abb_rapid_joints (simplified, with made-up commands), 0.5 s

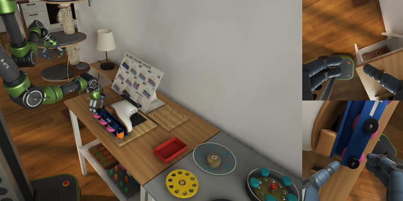R joints -41 10 72 9 -46 165, 445 115 104, -4 -4 -100, -61 -79 5, 55, tips 0 -36 145, 12 37 146, -12 35 147. L joints 82 2 106 41 -101 104, 204 601 249, 0 0 -100, 100 -7 0, 38, tips 0 28 129, 12 -27 131, -12 -27 130. Torso joints 837. Base. Camera 406 -1080 960, 25 79 -56, 96 -28 3
T_ROB_R: MoveAbsJ [-41.2,10.0,72.0,9.4,-45.9,164.8], v10, fine, tool0;
T_ROB_R: g_MoveTo 54.7;
T_ROB_R: Set_thumb [0.0,-36.0,145.4];
T_ROB_R: Set_index [11.5,36.5,146.4];
T_ROB_R: Set_middle [-11.5,35.0,147.0];
T_ROB_L: MoveAbsJ [82.4,1.8,105.9,41.0,-101.1,104.3], v10, fine, tool0;
T_ROB_L: g_MoveTo 38.5;
T_ROB_L: Set_thumb [0.0,28.3,129.4];
T_ROB_L: Set_index [11.5,-27.5,130.8];
T_ROB_L: Set_middle [-11.5,-27.1,130.5];
Set_torso [837.1];
Set_base [0.0,0.0,0.0];

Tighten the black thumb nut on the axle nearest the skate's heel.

T_ROB_R: MoveAbsJ [-41.6,8.0,81.8,9.1,-53.8,165.1], v80, fine, tool0;
T_ROB_R: g_MoveTo 54.9;
T_ROB_R: Set_index [11.5,35.2,146.3];
T_ROB_R: Set_middle [-11.5,35.3,146.9];
T_ROB_L: Set_thumb [0.0,27.6,129.1];
T_ROB_L: Set_index [11.5,-27.0,130.7];
T_ROB_L: Set_middle [-11.5,-27.2,130.4];
Set_base [0.2,-0.1,0.0];
